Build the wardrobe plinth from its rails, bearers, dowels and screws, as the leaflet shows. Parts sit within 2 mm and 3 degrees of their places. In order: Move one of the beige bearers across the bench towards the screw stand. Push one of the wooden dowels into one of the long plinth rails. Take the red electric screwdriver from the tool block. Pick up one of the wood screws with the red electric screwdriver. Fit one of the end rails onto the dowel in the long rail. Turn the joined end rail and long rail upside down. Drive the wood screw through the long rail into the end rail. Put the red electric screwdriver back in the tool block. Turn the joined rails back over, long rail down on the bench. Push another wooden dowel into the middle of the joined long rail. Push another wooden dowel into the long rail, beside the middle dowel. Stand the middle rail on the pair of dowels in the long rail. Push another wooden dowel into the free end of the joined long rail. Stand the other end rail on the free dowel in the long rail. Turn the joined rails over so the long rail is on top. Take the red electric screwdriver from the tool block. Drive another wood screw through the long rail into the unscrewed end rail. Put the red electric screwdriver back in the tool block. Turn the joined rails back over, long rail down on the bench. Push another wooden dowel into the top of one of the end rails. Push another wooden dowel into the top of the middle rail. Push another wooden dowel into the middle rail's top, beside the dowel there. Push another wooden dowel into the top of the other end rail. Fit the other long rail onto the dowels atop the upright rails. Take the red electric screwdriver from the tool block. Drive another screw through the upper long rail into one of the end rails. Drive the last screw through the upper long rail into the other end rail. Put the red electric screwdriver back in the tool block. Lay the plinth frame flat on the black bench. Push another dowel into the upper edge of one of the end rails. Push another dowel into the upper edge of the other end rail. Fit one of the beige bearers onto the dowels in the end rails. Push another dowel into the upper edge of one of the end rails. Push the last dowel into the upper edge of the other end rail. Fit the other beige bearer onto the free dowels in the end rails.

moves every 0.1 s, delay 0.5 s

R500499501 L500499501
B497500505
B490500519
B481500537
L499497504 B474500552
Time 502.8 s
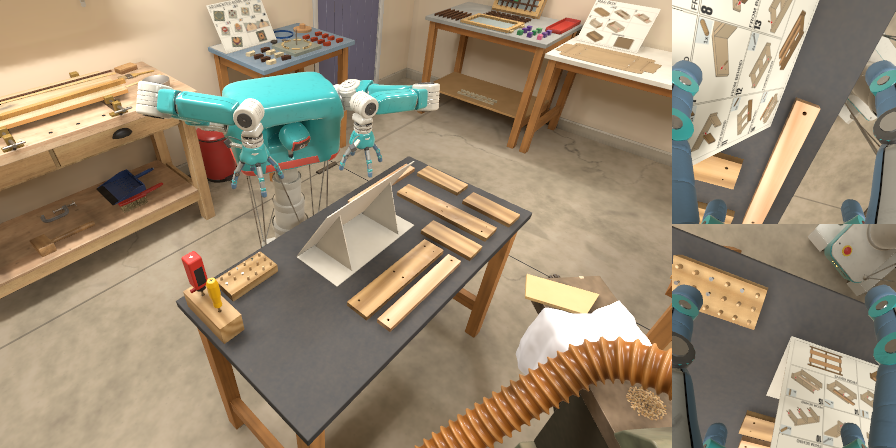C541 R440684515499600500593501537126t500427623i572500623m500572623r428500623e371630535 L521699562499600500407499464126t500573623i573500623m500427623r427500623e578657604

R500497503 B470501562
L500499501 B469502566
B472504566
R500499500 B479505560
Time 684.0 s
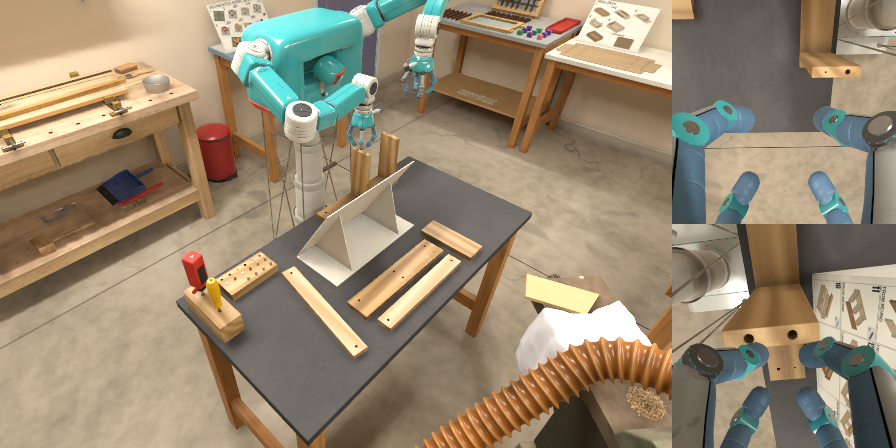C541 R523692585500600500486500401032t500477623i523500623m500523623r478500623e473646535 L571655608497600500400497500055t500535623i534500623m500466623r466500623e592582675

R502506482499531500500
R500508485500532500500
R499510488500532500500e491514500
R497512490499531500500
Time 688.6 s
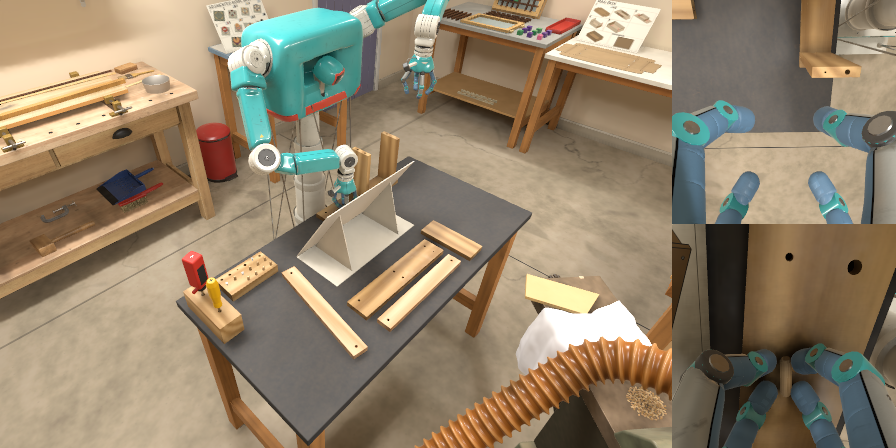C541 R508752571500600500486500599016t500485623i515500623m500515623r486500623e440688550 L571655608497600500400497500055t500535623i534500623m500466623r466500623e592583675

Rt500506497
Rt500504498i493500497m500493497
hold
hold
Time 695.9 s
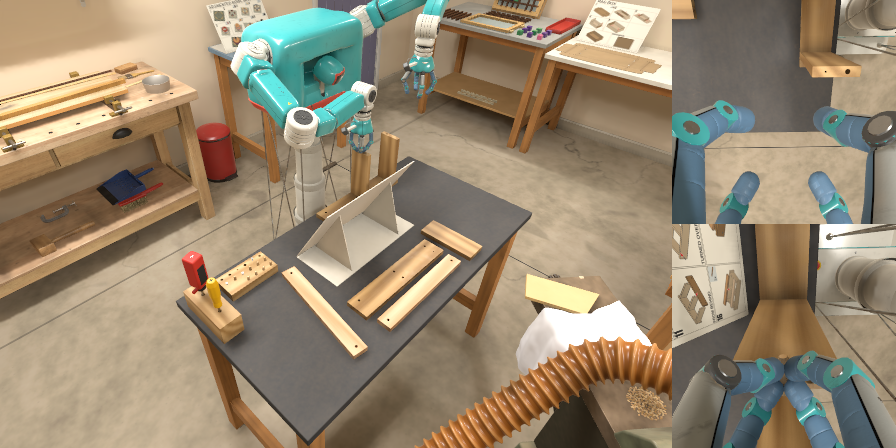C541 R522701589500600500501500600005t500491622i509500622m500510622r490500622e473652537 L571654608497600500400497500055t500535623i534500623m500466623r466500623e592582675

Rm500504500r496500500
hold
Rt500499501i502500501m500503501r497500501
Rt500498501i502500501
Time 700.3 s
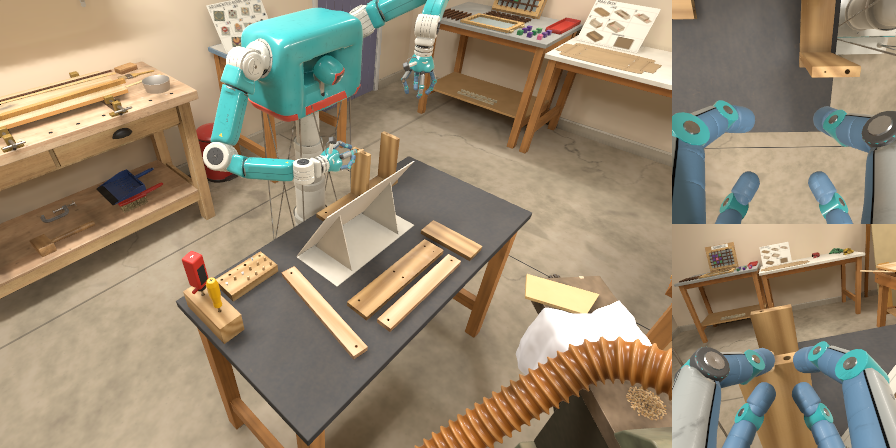C541 R511697575573504568540578453022t500482623i518500623m500517623r482500623e403690557 L571654608497600500400497500055t500535623i534500623m500466623r466500623e592582675

hold
hold
R502498503
R505497506
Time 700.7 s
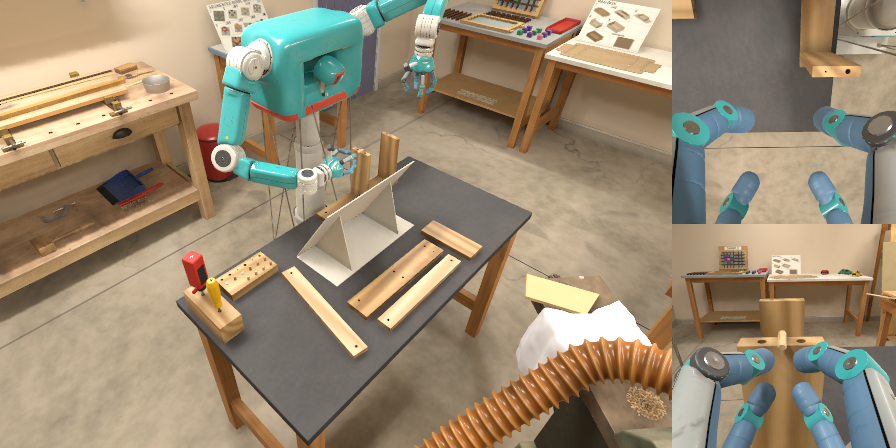C541 R513704581571499571550571450022t500482623i518500623m500517623r482500623e407696565 L571654608497600500400497500055t500535623i534500623m500466623r466500623e592582675

R506496508
R506496508
R507497507
R507498508
R506498508500499500500
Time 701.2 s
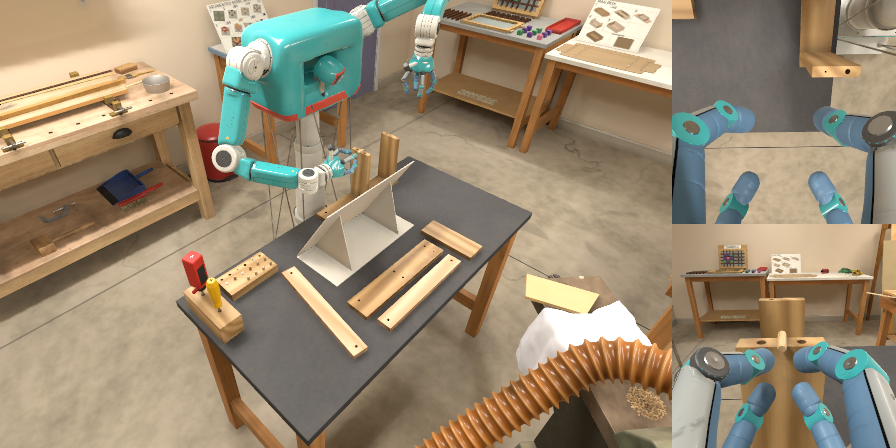C541 R514704582571500571550571450022t500482623i518500623m500517623r482500623e408696565 L571654608497600500400497500055t500535623i534500623m500466623r466500623e592582675

R505498507
R503499504
hold
hold
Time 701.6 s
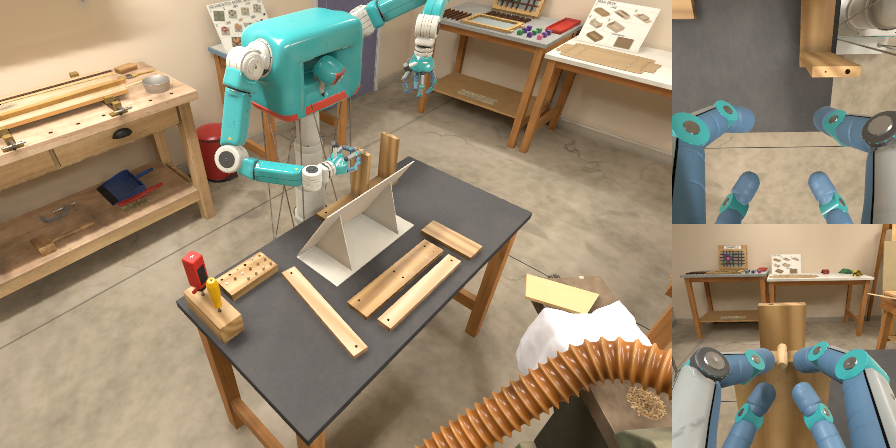C541 R517703585571500571550571450022t500482623i518500623m500517623r482500623e410696566 L571654608497600500400497500055t500535623i534500623m500466623r466500623e592582675

R500498500
R501498501
R501498501
hold
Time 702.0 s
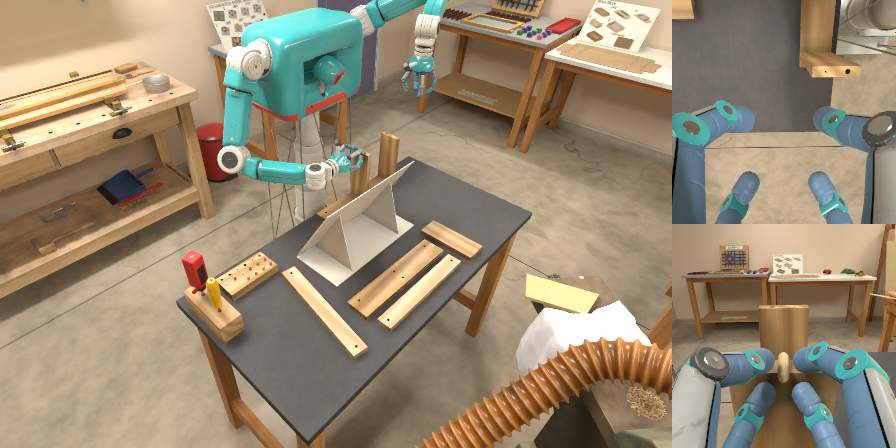C541 R519703587570500571551571451022t500482623i518500623m500517623r482500623e412697566 L571654608497600500400497500055t500535623i534500623m500466623r466500623e592582675

hold
R500498501
R500497500
hold
hold
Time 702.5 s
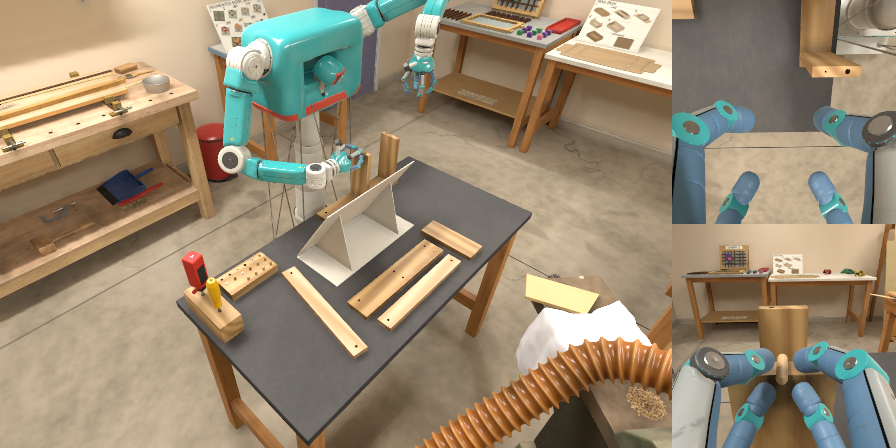C541 R520703587570500571551571451022t500482623i518500623m500517623r482500623e412697566 L571654608497600500400497500055t500535623i534500623m500466623r466500623e592582675

hold
Rt500504500i496500500m500496500r504500500
hold
Rt500504500i496500500m500495500r505500500
Rt500504500i495500500m500495500r505500500
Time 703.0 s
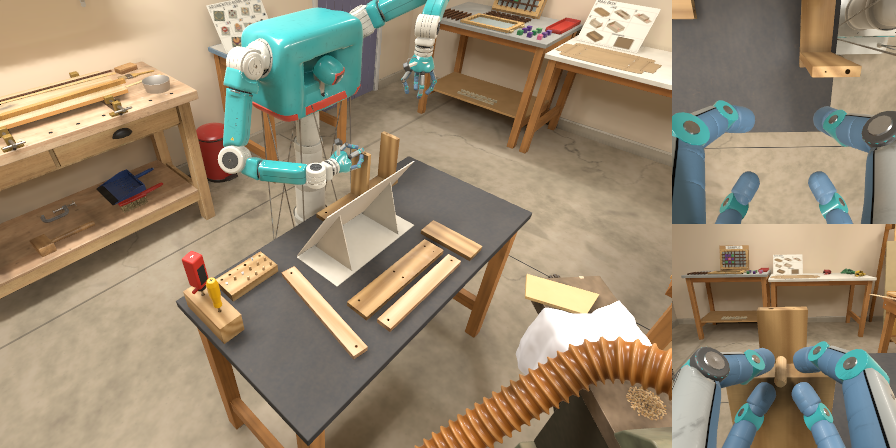C541 R520703587570500571551571451022t500482623i518500623m500517623r482500623e412697566 L571654608497600500400497500055t500535623i534500623m500466623r466500623e592582675

Rt500504500i495500500m500495500r505500500
Rt500504500i495500500m500495500r505500500
Rt500504500i495500500m500495500r505500500
Rt500504500i495500500m500495500r505500500
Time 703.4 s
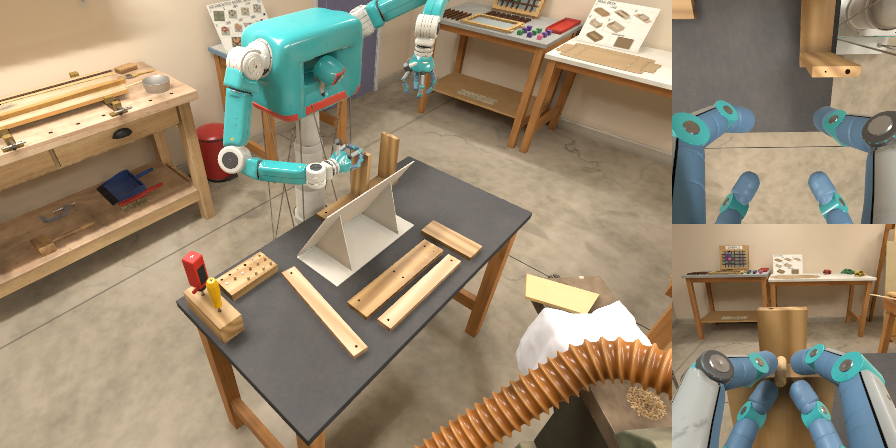C541 R520703587570500571551571451014t500486623i514500623m500514623r486500623e412697566 L571654608497600500400497500055t500535623i534500623m500466623r466500623e592582675

Rt500502498i495500497m500495497r505500497
Rt500507495i488500492m500488492r512500492
Rt500512492i482500487m500481487r518500487
Ri481500487m500481487r519500487
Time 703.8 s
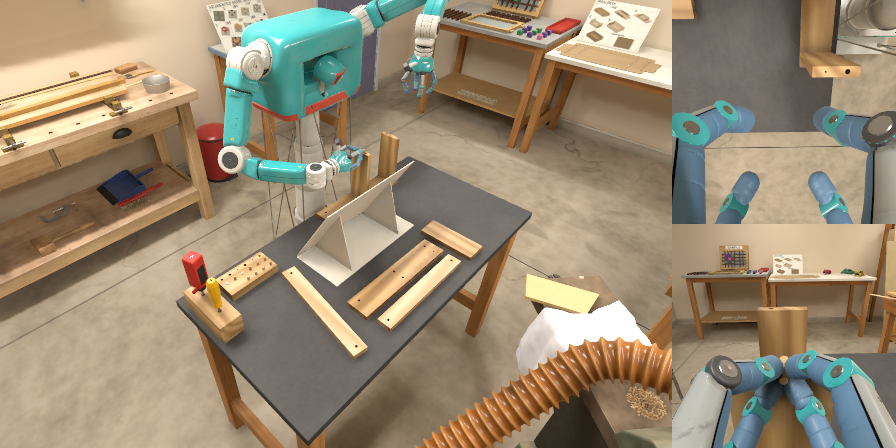C541 R520703587570500571551571451006t500490623i510500623m500510624r490500623e412697566 L571654608497600500400497500055t500535623i534500623m500466623r466500623e592582675

Rt500512493i482500488m500482488r518500488
hold
Rm500483489
hold
